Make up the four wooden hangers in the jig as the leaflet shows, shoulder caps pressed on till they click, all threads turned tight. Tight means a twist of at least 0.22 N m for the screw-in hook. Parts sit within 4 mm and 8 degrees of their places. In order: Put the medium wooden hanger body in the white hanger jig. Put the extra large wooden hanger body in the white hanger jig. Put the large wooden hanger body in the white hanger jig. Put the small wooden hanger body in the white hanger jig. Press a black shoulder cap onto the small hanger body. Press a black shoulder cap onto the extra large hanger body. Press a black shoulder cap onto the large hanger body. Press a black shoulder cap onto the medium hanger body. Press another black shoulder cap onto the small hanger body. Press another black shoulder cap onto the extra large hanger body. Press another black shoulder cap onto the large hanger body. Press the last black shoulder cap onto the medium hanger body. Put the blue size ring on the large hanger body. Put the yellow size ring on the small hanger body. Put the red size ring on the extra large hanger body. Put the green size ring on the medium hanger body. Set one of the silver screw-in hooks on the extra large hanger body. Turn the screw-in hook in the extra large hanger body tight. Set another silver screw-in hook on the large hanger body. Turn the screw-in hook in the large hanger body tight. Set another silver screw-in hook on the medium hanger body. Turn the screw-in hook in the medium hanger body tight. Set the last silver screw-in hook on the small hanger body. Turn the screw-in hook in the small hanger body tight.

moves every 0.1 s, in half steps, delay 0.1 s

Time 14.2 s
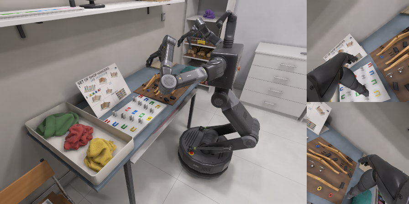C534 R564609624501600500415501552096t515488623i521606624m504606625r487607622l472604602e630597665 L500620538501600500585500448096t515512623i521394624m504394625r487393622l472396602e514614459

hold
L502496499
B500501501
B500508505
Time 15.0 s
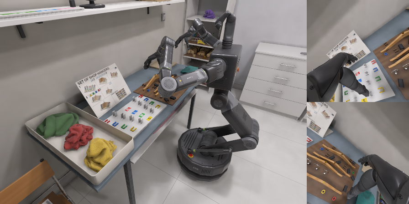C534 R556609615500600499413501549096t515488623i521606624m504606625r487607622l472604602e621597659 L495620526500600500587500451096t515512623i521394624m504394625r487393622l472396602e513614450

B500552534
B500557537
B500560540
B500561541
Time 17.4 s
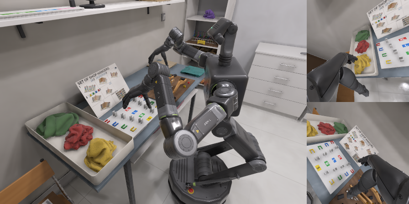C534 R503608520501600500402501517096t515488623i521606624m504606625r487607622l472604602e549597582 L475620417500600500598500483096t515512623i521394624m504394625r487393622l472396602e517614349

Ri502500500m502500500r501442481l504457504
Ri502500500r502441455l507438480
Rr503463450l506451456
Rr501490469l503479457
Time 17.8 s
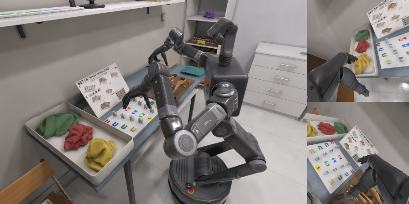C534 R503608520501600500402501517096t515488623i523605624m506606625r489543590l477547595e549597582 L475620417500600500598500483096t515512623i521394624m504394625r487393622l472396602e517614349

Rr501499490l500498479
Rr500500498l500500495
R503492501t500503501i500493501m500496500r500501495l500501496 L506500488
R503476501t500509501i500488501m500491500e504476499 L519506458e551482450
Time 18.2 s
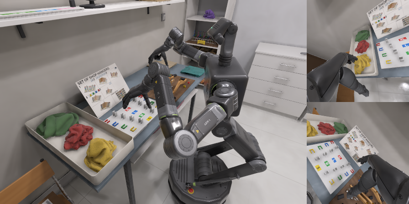C534 R503608520501600500402501517096t515488623i523605624m506606625r490540570l479538563e549597582 L475620416500600500598500483096t515512623i521394624m504394625r487393622l472396602e517614349

R506472508t500511501i501486500m500488500e520462508 L532512427e589476421
R513502533500506500500t500511500i501488500m500488500e558470531 L539514412
R519538560500510500500t500511500i500488500m500488500e587498549 L539516412
R523560579498512501500t500513500i500487500m500488500e599522548 L539516415
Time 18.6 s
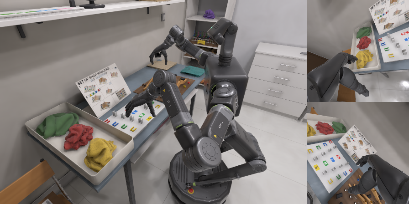C534 R505607524501600500402501520074t515501624i524588625m506592625r490540566l478539559e554592585 L481623401500600500598500483096t515512623i521394624m504394625r487393622l472396602e532611336

R522564582498510501500t500514500i500488500m500488500 L536514419
R522566582500512500500t500512500i500488500m501488500 L535514417
R521566583500512500500t500510500i500495500m501488500 L531514422
R521564580501512502500t500509500i500495500m500493500 L520508455
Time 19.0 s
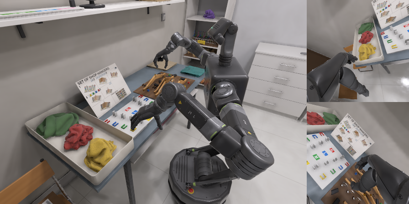C534 R509621541501600500404501528043t515516624i524572625m506577625r490540566l478539559e574598594 L488626384500600500598500482096t515512623i521394624m504394625r487393622l472396602e561600324

R521564583501512502500t500504500i500497500m500495500
R518566582500512500500t500503500m500496500
R518568582500512500500t500500499i500499500m500499500
R519564580500512500500t500507499i500496499m500497499r500500499l501500499 L497498499
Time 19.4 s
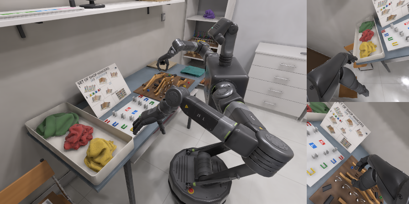C534 R514635558500600499407500536031t515523624i524569625m507569625r490540566l478539559e596603597 L490627380500600500598500482096t515512623i521394624m504394625r487393622l472396602e571595324

R521564580502512499500t500502500i500499500m500499500r500499500l501500500
R521564580500512500500t500504500i500498500m500497500r500500499
R520566581501512502500t500499501i500502501m500501501r500500501l500500501
R520566581501512502500i500501500m500501500
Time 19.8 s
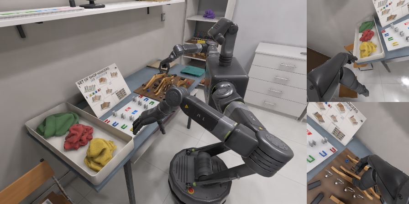C534 R518649575500600499410501544026t515527624i524567625m506567625r490540566l479539559e612602595 L490627380500600500598500483096t515512623i521394624m504394625r487393622l472396602e571595324

R520564578500512500500
R517556571500512500500
R514546559501510502500
R508534543501506502500
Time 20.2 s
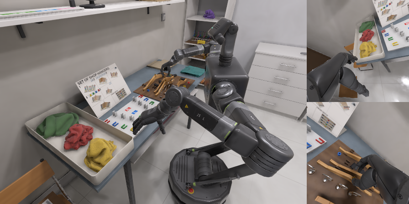C534 R522661590500600499414500551028t515525625i524568625m507568625r490540567l479539560e620600593 L490627380500600500598500483096t515512623i521394624m504394625r487393622l472396602e571595324

R506524530502504499500
hold
R499502503
hold
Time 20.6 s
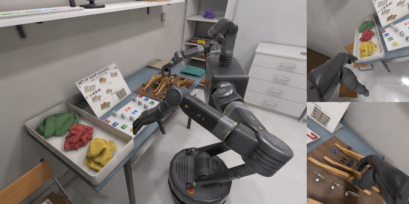C534 R524666596500600500415500553028t515525625i524568625m507568625r490540567l479539560e621599593 L490627380500600500598500483096t515512623i521394624m504394625r487393622l472396602e571595324

hold
hold
hold
R496500501 L496500501
R494500499
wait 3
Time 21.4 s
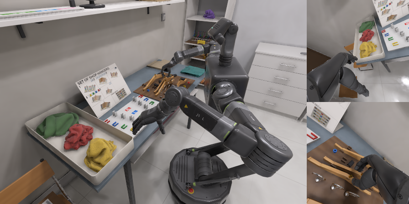C534 R523666595500600500416500553028t515525625i524568625m507568625r490540567l479539560e620599593 L489627380500600500598500483096t515512623i521394624m504394625r487393622l472396602e570595324

R499522498
R496546498
R497560499
R497556499t500504500i500498500m500497500
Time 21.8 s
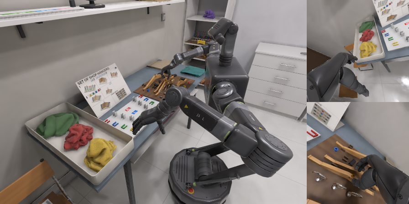C534 R523672595500600500416500554028t515525625i524568625m507568625r490540567l479539560e619600593 L490627380500600500598500483096t515512623i521394624m504394625r487393622l472396602e570595324

R499540498t500506500i500496500m500495500
R497520499t500506500i500496500m500495500
Rt500505500i500495500m500495500
Rt500505500i500495500m500495500
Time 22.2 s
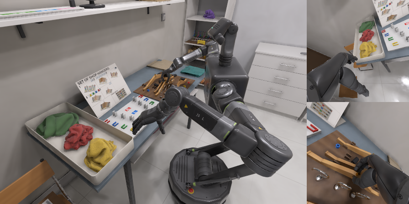C534 R523679595500600500416500554018t515531625i524564625m506564625r490540567l479539560e616601594 L490627380500600500598500483096t515512623i521394624m504394625r487393622l472396602e570595324

R500500500t500505500i500495500m500495500
Rt500506500i500495500m500495500
Rt500503499i500499500m500499500r500500499
Rt500510497i499497499m499497498r500500498l500500499
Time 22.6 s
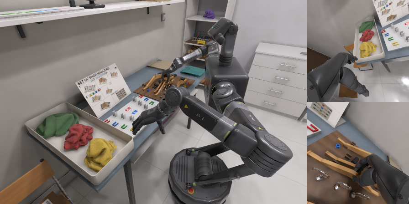C534 R523679595500600500416500554011t515534626i524560626m507560626r490540567l479539560e616601594 L490627380500600500598500483096t515512623i521394624m504394625r487393622l472396602e570595324

Rt501516494i498494497m499493496r500500497l500500497
Rt502520492i498491496m499490495r500500497l501500497
Rr500500497
R497486499t502519493i499491497r500500497l501501498
R497466499r500500497l501501498
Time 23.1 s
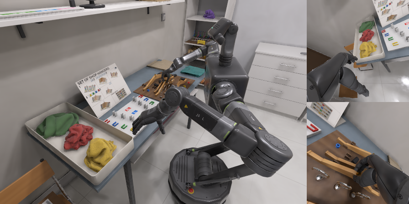C534 R523679595500600500416500554009t515536624i523560625m506559625r490540563l479539557e616601594 L490627380500600500598500483096t515512623i521394624m504394625r487393622l472396602e570595324

R490448485r500500497l500500498
R476446458r500500497l500500498
R461452430
R450462413500502500500r500501498l500501498
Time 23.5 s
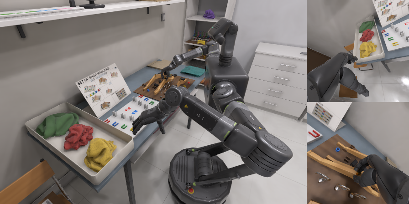C534 R521671591500600500416500554009t515536624i524560625m506559625r490540560l479540554e616601594 L490627380500600500598500483096t515512623i521394624m504394625r487393622l472396602e570595324

R445468407
R445472402
R445474402r500501499l500501499e397526506
R446474404e390516499
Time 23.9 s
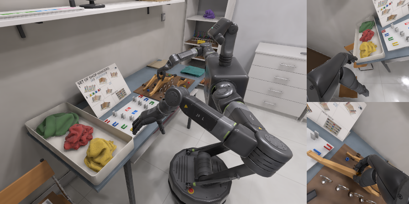C534 R511664572500600500416500554009t515536624i524560625m506559625r490541558l478541552e601606597 L489627380500600500598500483096t515512623i521394624m504394625r487393622l472396602e570595324

R445472402e385512492
R447476403499500498500r499501499e381516480
R446476401e380518471
R447476403e381510461
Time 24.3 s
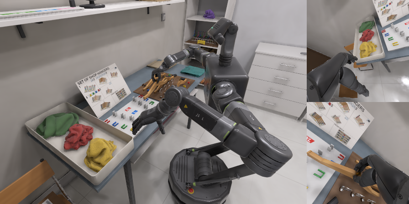C534 R499659552500600500416500554009t515536624i524560625m506559625r490542557l478542551e577610595 L489627380500600500598500483096t515512623i521394624m504394625r487393622l472396602e570595324

R447474403e383504450
R446472404e387498442
R447474403498502501500e393498433
R448476404e403496426
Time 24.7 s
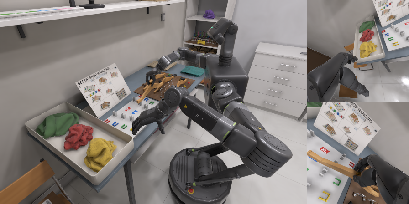C534 R488654532500600500416500554009t515536624i524560625m506559625r490542556l478542551e552611585 L489627380500600500598500483096t515512623i521394624m504394625r487393622l472396602e570595324

R448476404e411494421
R447482403e416492414
R448500404e425500413
R451518408e437508412
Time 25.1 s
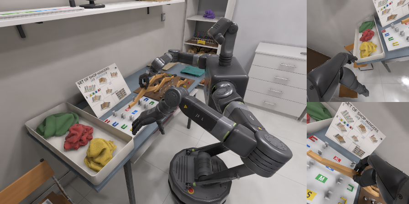C534 R477650511500600500417501555009t515536624i524560625m506559625r490542556l478542551e533610568 L489627380500600500598500483096t515512623i521394624m504394625r487393622l472396602e570595324

R460542425
R473562451
R486566476
R495552493
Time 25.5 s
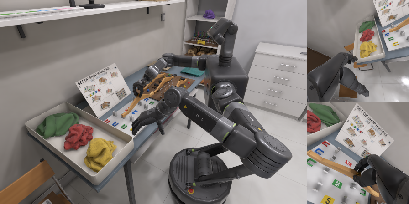C534 R468658495501600500417501555009t515536624i524560625m506559625r490542556l478542551e523614553 L489627380500600500598500483096t515512623i521394624m504394625r487393622l472396602e570595324

R500532500
hold
hold
hold
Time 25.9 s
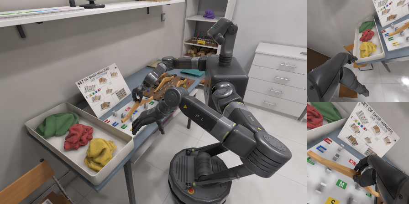C534 R467666494500600500417500555009t515536624i524560625m506559625r490542556l478542551e523618552 L489627380500600500598500483096t515512623i521394624m504394625r487393622l472396602e570595324

hold
R502498503500502500500
R505496504
R505496504
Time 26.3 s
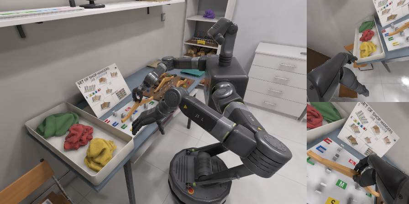C534 R468665494500600500417500556009t515536624i524560625m506559625r490542556l478542551e523618552 L489627380500600500598500483096t515512623i521394624m504394625r487393622l472396602e570595324

Rt501518494i498490497r500501499
hold
hold
hold
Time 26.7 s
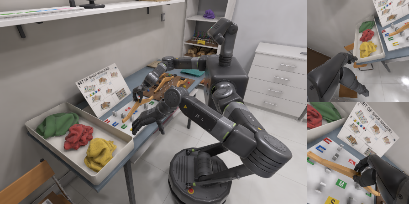C534 R468665494500600500417500556009t515535625i524559625m506559625r490543556l478542551e523618552 L489627380500600500598500483096t515512623i521394624m504394625r487393622l472396602e570595324

R501500502
R500504500501500502500
R500508500
R500508500501500502500
R500508500
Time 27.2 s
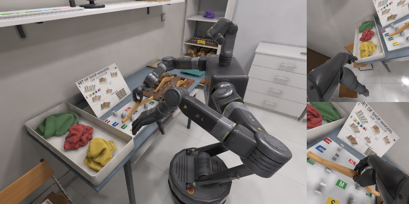C534 R468666494499600500417499556009t515535625i523559625m506559625r490543556l478542551e523619552 L489627380500600500598500483096t515512623i521394624m504394625r487393622l472396602e570595324

R500510500
R501510502
R503510501e500498500
R503508501
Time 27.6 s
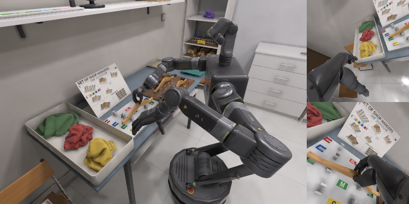C534 R467669494499600501417499556009t515535625i523559625m506559625r490543556l478542551e523620551 L489627380500600500598500483096t515512623i521394624m504394625r487393622l472396602e570595324

R501508502
R501508502
R501508502
R501508502
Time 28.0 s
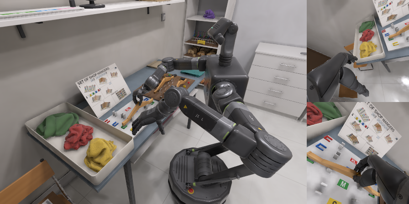C534 R467671494499600501417499556009t515535625i523559625m506559625r490543556l478542551e523621551 L489627380500600500598500483096t515512623i521394624m504394625r487393622l472396602e570595324

R501510502
R501510502
R503508501
R503508501
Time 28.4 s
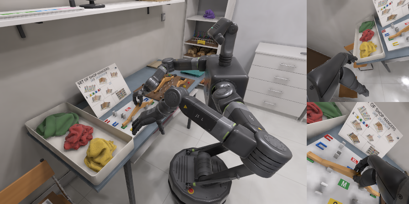C534 R467674494499600500417499556009t515535625i523559625m506559625r490543556l478542551e524622551 L489627380500600500598500483096t515512623i521394624m504394625r487393622l472396602e570595324

R501508502
R501510502
R501508502
hold
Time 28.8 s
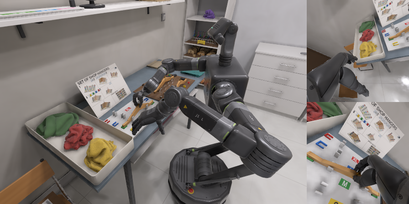C534 R468676493499600501417499556009t515535625i523559625m506559625r490543556l478542551e524623551 L489627380500600500598500483096t515512623i521394624m504394625r487393622l472396602e570595324

hold
R501498502t501512496i499494498m500495498
R501494502t500502500i500499500m500499500
Rt500499500i500501500m500501500
Rt500499500i500502500m500501500
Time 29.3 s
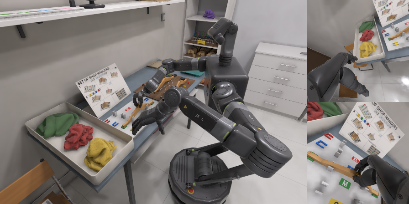C534 R468676493499600501417499556011t515534625i524560626m506560626r490543556l478542551e524623551 L489627380500600500598500483096t515512623i521394624m504394625r487393622l472396602e570595324

Rt500499499m500502499
Rt500498500i500503500m500503500
Rt500492500i500507500m500507500r500499502l500499502
Rt500493500i500505500m500505500r500499504l501498503
Rt500496500i500503500r500497505l500499503
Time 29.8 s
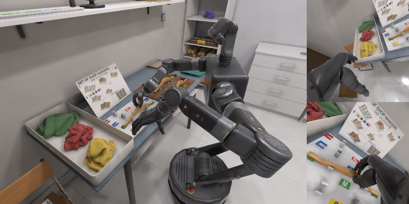C534 R468676493499600501417499556019t514530625i524564625m506564625r490542556l478541552e524623551 L489627380500600500598500483096t515512623i521394624m504394625r487393622l472396602e570595324

Ri500501500r500499506l501499505
R501488502t501499500i500502500m500501500
R501468502r500500504l501499504
R505454518i500501500m500501500l500500502
